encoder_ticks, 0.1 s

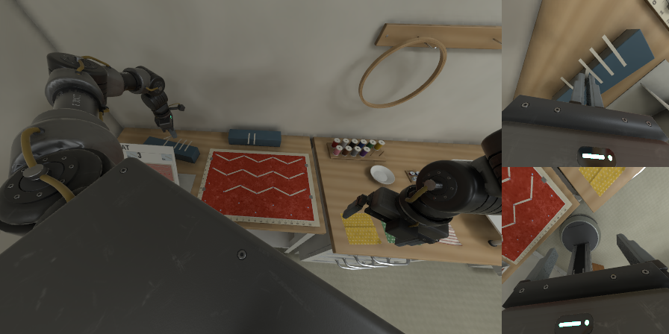R joints 107 23 -93 141 -80 12 -151, 354 -154 1108, 0 0 -100, 0 -100 0, 110. L joints 87 69 -122 61 -58 14 46, 424 695 904, 0 0 -100, -65 -76 0, 6. Torso joints 837. Base. Head 32 56. Camera 110 38 1521, 47 30 -83, 53 -85 0
3265,2315,986,3656,1139,2188,324,110,3036,2832,665,2747,1385,2212,2575,6,837,0,0,2048,2412,2686

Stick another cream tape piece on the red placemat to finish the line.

3265,2314,987,3657,1140,2188,326,110,3064,2842,652,2831,1386,2174,2430,7,837,0,0,2048,2411,2685
